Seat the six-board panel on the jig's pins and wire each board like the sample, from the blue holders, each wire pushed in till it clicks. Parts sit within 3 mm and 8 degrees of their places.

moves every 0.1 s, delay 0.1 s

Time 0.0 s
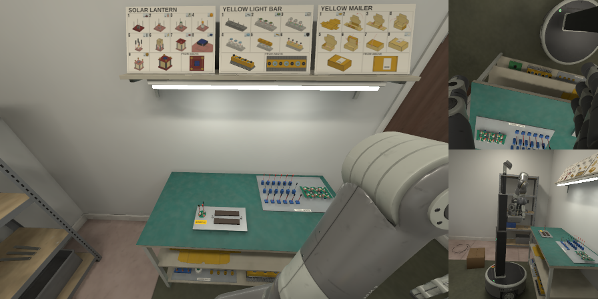C533 R653632270500600500401500485152t500408676i530590678m500590678r470590678e559533281 E491533

hold
E502509
E505529
E509547
E509550
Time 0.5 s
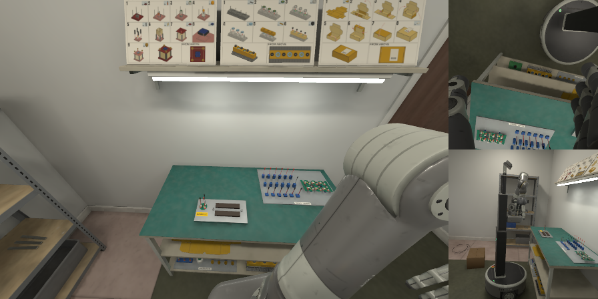C539 R653630269500600500401500487152t500408676i530590678m500590678r470590678e560531280 E492539

hold
hold
hold
hold
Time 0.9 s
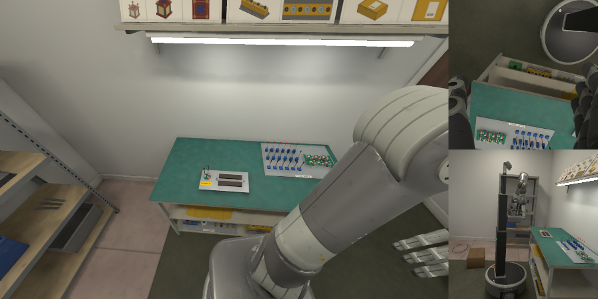C546 R654627267500600500401500489152t500408676i530590678m500590678r470590678e561528280 E493546

hold
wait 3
B500500496
B500500489
B500500482
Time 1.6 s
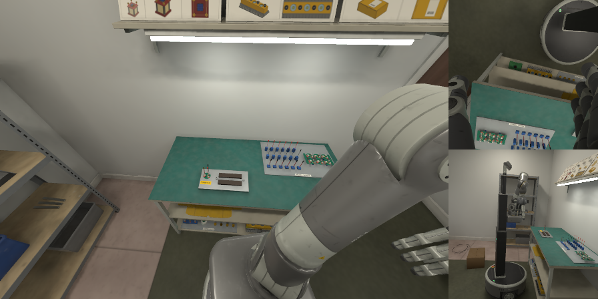C546 R654627267500600500401500489152t500408676i530590678m500590678r470590678e561528280 E493546

B500500476
R500500499 B500500470
B500500464
B500500458
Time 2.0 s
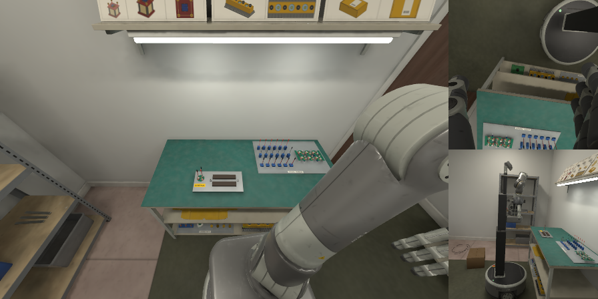C546 R654627266500600500401500489152t500408676i530590678m500590678r470590678e561528280 E493546

B500500453
B500500447
B500500442
B500500438
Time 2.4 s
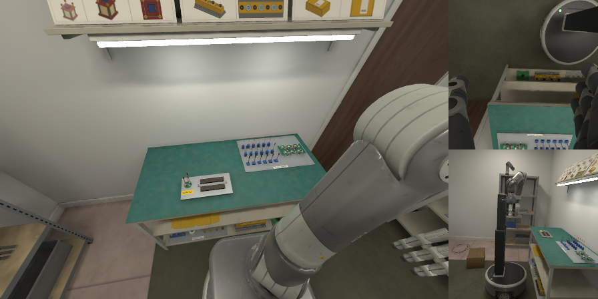C546 R654627266500600500401500489152t500408676i530590678m500590678r470590678e560528281 E493546

R500500499 B500500434
B500500430
B500500426
B500500424
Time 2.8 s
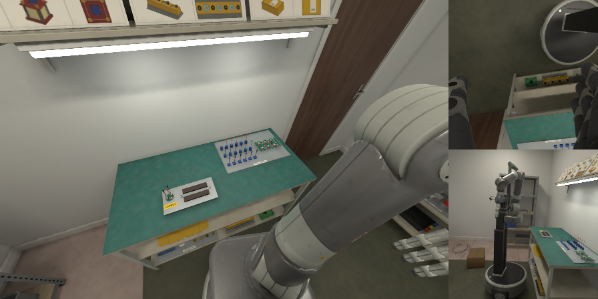C546 R654627266500600500401500489152t500408676i530590678m500590678r470590678e561528280 E493546

B500500422
B500500420
B500500418
B500500417
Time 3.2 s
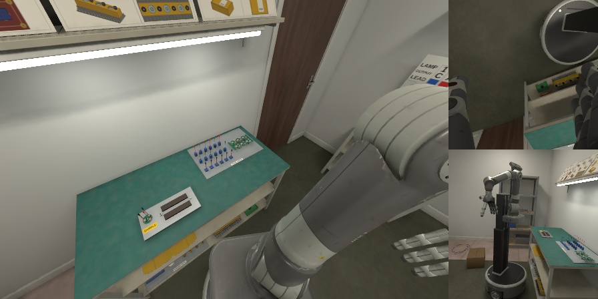C546 R654627266500600500401500489152t500408676i530590678m500590678r470590678e561528280 E493546

B500500417
B500500417
B500500417
B500500418
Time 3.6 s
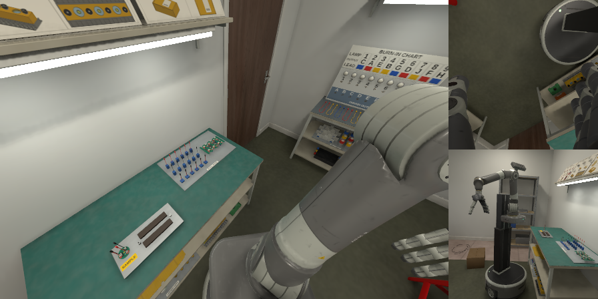C546 R654627266500600500401500489152t500408676i530590678m500590678r470590678e560528281 E493546

B500500420
B500500423
B500500425
B500500428
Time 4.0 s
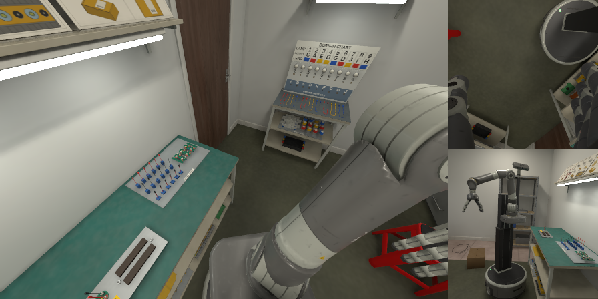C546 R654627266500600500401500489152t500408676i530590678m500590678r470590678e560528281 E493546

B500500432
B500500436
B500500440
B500500445
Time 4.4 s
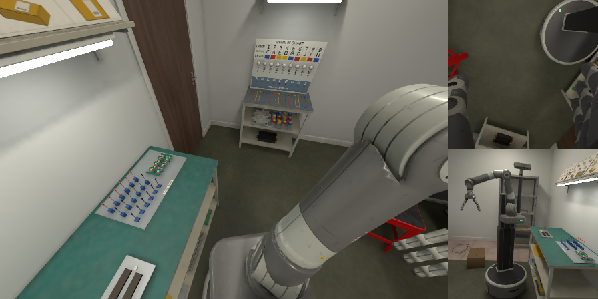C546 R654627266500600500401500489152t500408676i530590678m500590678r470590678e561528280 E493546

B500500451
B500500456
R500500501 B500500461
B500500467
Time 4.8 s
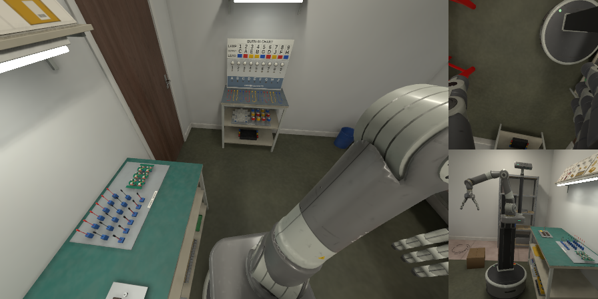C546 R654627266500600500401500489152t500408676i530590678m500590678r470590678e561528281 E493546

B500500474
B500500480
B500500486
R499500501 B500500493
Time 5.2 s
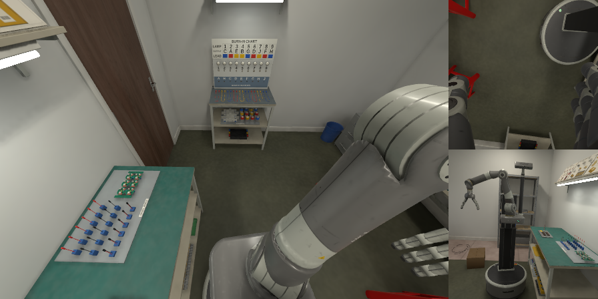C546 R654627266500600500401500489152t500408676i530590678m500590678r470590678e561528281 E493546

B503500498
B511500500
R500499501 B523500501
B535500501
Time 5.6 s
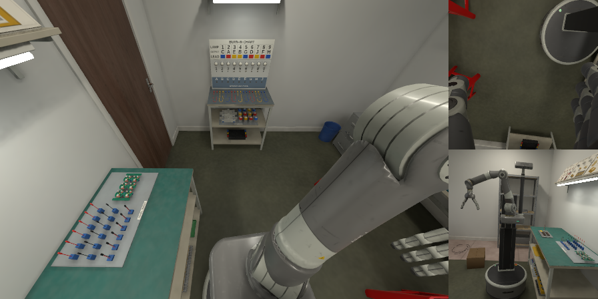C546 R654627267500600500401500489152t500408676i530590678m500590678r470590678e561528281 E493546

B545500501
B552500501
B558500500
B562500500
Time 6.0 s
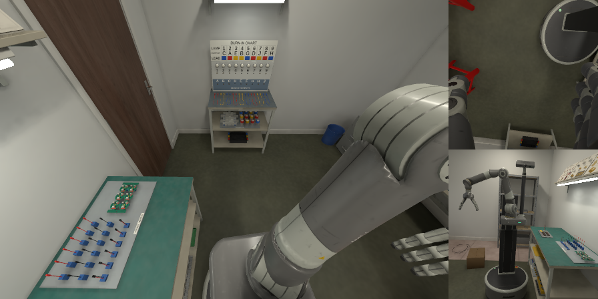C546 R654627267500600500401500489152t500408676i530590678m500590678r470590678e561528277 E493546

B564500501
B562500501
B558500500
B552500500
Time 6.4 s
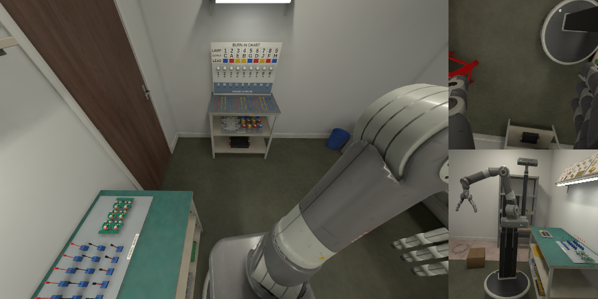C546 R654627267500600500401500489152t500408676i530590678m500590678r470590678e561528280 E493546

B544500500
B533500500
B522500500
B510500500
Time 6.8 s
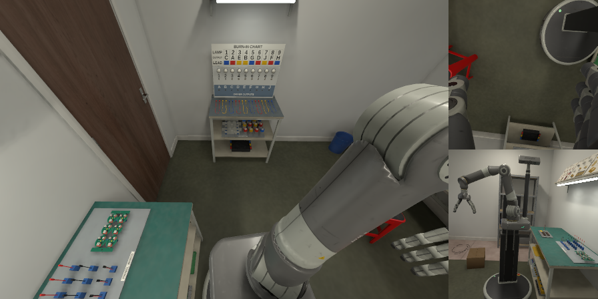C546 R654627266500600499401500489152t500408676i530590678m500590678r470590678e561528280 E493546

B502500503
B500500508
B500500515
B500500521
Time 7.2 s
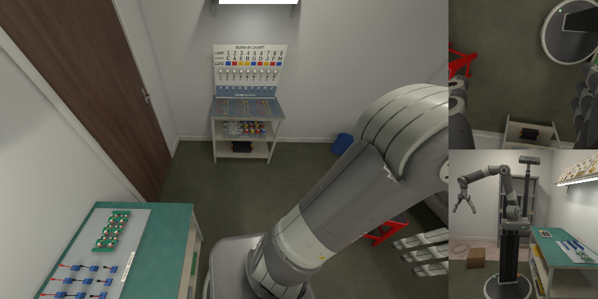C546 R654627267500600500401500489152t500408676i530590678m500590678r470590678e561528280 E493546

R500500501 B499500527
B499500534
B500500540
B500500545
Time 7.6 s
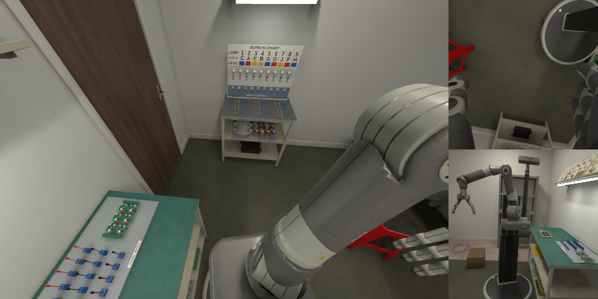C546 R654627267500600500401500489152t500408676i530590678m500590678r470590678e561528281 E493546

B500500550
R500500500 B500500556
B500500561
B500500565
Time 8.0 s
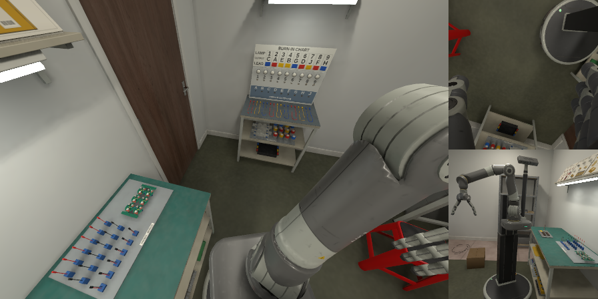C546 R654627267500600500401500489152t500408676i530590678m500590678r470590678e561528281 E493546

B500500569
R499500500 B500500572
B500500575
B500500578
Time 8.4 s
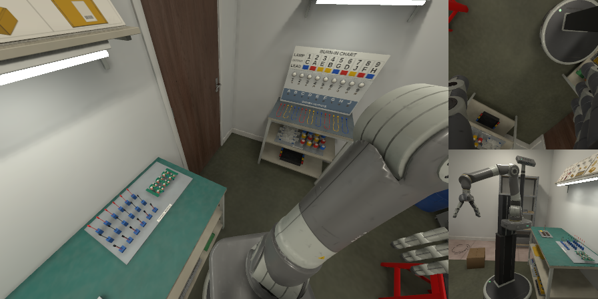C546 R654627267500600500401500489152t500408676i530590678m500590678r470590678e561528281 E493546

B500500580
B500500581
B500500583
B500500583
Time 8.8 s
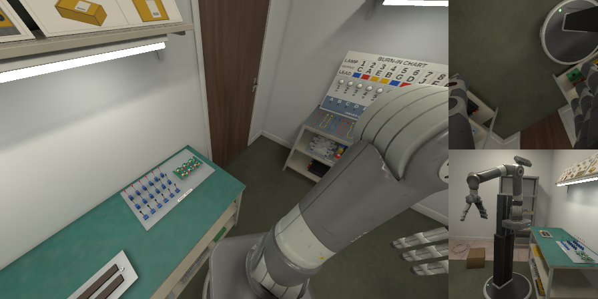C546 R654627267500600500401500489152t500408676i530590678m500590678r470590678e561528281 E493546

B500500583
B500500583
B500500582
B500500580
